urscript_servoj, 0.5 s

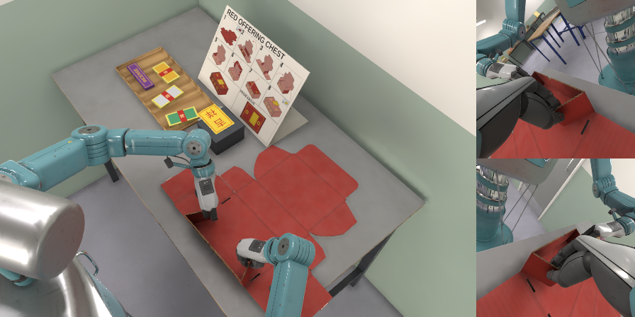R joints 57 25 -48 81 84 -88 -69, 478 -101 81, 0 0 -100, -33 94 0, 0, tips 15 40 123, 22 51 125, 4 53 124. L joints 64 28 -62 80 93 -79 -67, 479 93 82, 0 0 -100, 33 94 1, 0, tips 14 -39 123, 21 -51 124, 5 -53 125. Torso joints 294. Base. Camera 207 -404 1173, 35 45 -83, 78 -62 -1
servoj([0.9885, 0.4311, -0.8394, 1.4068, 1.4692, -1.5392, -1.1986]) # right
rq_move(255) # right
set_thumb([0.015, 0.040, 0.123]) # right
set_index([0.022, 0.051, 0.125]) # right
set_middle([0.004, 0.053, 0.124]) # right
servoj([1.1245, 0.4900, -1.0833, 1.4009, 1.6245, -1.3844, -1.1781]) # left
rq_move(255) # left
set_thumb([0.014, -0.039, 0.123]) # left
set_index([0.021, -0.051, 0.124]) # left
set_middle([0.005, -0.053, 0.125]) # left
set_torso([0.294])
set_base([0.000, 0.000, 0.0000])

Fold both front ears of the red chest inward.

servoj([1.0519, 0.3018, -0.9356, 1.2736, 1.5042, -1.6875, -1.4962]) # right
set_thumb([0.018, 0.056, 0.117]) # right
set_index([0.020, 0.042, 0.121]) # right
set_middle([0.004, 0.046, 0.120]) # right
servoj([1.1643, 0.3398, -1.1470, 1.2643, 1.6583, -1.5595, -1.4825]) # left
set_thumb([0.018, -0.055, 0.117]) # left
set_index([0.021, -0.043, 0.121]) # left
set_middle([0.005, -0.044, 0.120]) # left
